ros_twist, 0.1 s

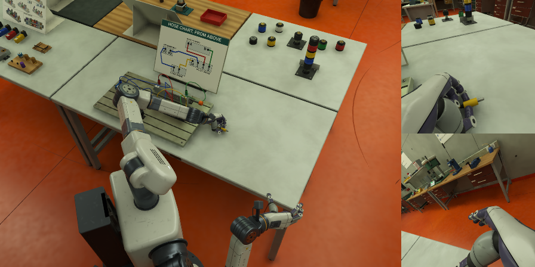R 520 -81 235, 58 72 -38, 76 -65 -6, 96, tips 15 -12 123, 21 106 124, 4 106 125, -13 107 122, -28 104 102. L 502 477 6, 32 -39 -86, -78 -63 0, 1, tips 18 -35 106, 19 -57 107, 7 -45 63, -10 -41 57, -22 -41 51. Base. Camera 77 -557 1400, 18 60 -78, 94 -33 -4

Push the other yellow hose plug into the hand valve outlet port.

right_twist: {linear: {x: 0.000, y: 0.000, z: 0.000}, angular: {x: 0.00, y: 0.00, z: 0.00}}
right_gripper: {position: 0.096}
right_thumb: {thumb_x: 0.000, thumb_y: 0.000, thumb_z: 0.000}
right_index: {index_x: 0.000, index_y: 0.000, index_z: 0.000}
right_middle: {middle_x: 0.000, middle_y: 0.000, middle_z: 0.000}
right_ring: {ring_x: 0.000, ring_y: 0.000, ring_z: 0.000}
right_little: {little_x: 0.000, little_y: 0.000, little_z: 0.000}
left_twist: {linear: {x: 0.020, y: 0.027, z: 0.156}, angular: {x: 0.45, y: 0.19, z: -0.12}}
left_gripper: {position: 0.000}
left_thumb: {thumb_x: -0.002, thumb_y: 0.040, thumb_z: 0.025}
left_index: {index_x: -0.005, index_y: -0.035, index_z: 0.026}
left_middle: {middle_x: 0.000, middle_y: 0.000, middle_z: 0.000}
left_ring: {ring_x: -0.004, ring_y: -0.009, ring_z: -0.010}
left_little: {little_x: 0.000, little_y: 0.000, little_z: 0.000}
cmd_vel: {linear: {x: 0.000, y: 0.000}, angular: {z: 0.00}}
